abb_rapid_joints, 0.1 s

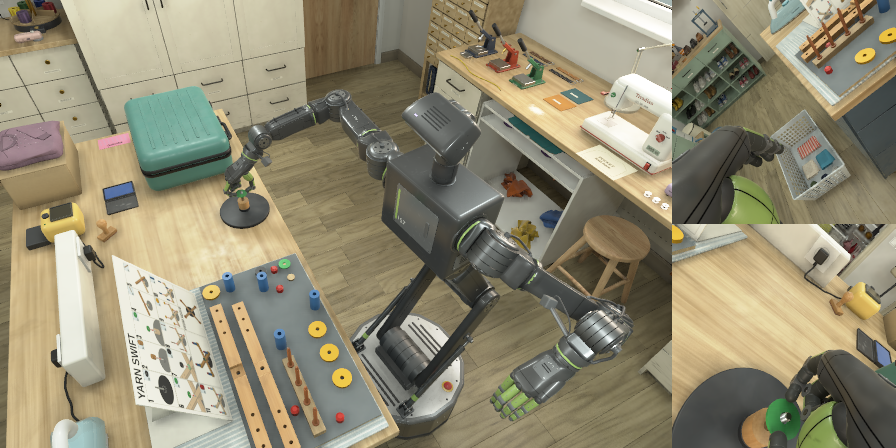R joints 82 103 -91 99 91 -45 2, 380 -564 74, 0 4 -100, 99 -11 0, 19, tips 17 23 107, 17 68 108, 6 45 64, -10 42 57, -22 41 52. L joints 126 129 -81 127 101 -97 -9, 200 474 206, 0 1 -100, -98 17 0, 96, tips 15 12 123, 21 -106 124, 4 -106 125, -13 -107 122, -28 -104 102. Torso joints 456. Base. Camera 752 596 1150, -38 -58 -72, -83 55 0
T_ROB_R: MoveAbsJ [82.3,103.0,-90.9,98.6,91.3,-44.6,1.9], vmax, fine, tool0;
T_ROB_R: g_MoveTo 18.6;
T_ROB_R: Set_thumb [17.1,23.0,106.9];
T_ROB_R: Set_index [17.2,68.5,108.1];
T_ROB_R: Set_middle [6.2,44.8,64.5];
T_ROB_R: Set_ring [-10.4,41.8,57.4];
T_ROB_R: Set_little [-21.8,41.5,51.8];
T_ROB_L: MoveAbsJ [126.3,129.1,-81.1,127.2,101.2,-97.0,-9.1], vmax, fine, tool0;
T_ROB_L: g_MoveTo 96.0;
T_ROB_L: Set_thumb [15.1,12.0,123.1];
T_ROB_L: Set_index [21.1,-105.7,124.2];
T_ROB_L: Set_middle [4.0,-106.2,125.3];
T_ROB_L: Set_ring [-12.5,-106.9,121.5];
T_ROB_L: Set_little [-28.1,-104.4,102.2];
Set_torso [456.0];
Set_base [0.0,0.0,0.0];

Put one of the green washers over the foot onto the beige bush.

T_ROB_R: MoveAbsJ [82.0,102.8,-91.4,98.4,91.6,-44.0,1.8], vmax, fine, tool0;
T_ROB_R: g_MoveTo 3.7;
T_ROB_R: Set_thumb [16.5,25.3,105.4];
T_ROB_R: Set_index [17.4,63.5,106.8];
T_ROB_R: Set_middle [6.2,44.9,64.5];
T_ROB_R: Set_ring [-10.2,41.6,57.7];
T_ROB_R: Set_little [-21.1,40.6,52.3];
Set_base [0.0,0.1,0.0];
